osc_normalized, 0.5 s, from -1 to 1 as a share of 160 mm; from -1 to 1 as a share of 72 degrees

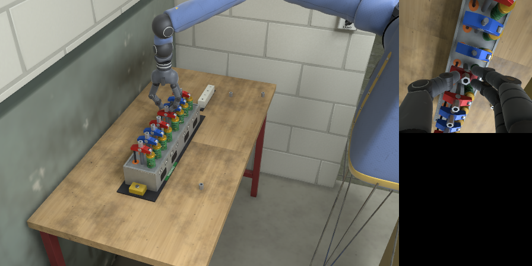R 916 -185 205, -1 1 -100, -96 -28 1, 22, tips 0 -23 176, 15 22 178, -15 22 178. Base. Camera 251 1156 1162, 29 -75 -60, -93 -36 0

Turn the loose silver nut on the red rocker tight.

[-0.003, 0.004, 0.002, 0.000, 0.000, 0.000, 0.71, 0.000, 0.000, 0.000, 0.000, 0.000, 0.000, 0.000, 0.000, 0.000, 0.000, -0.001, -0.001]
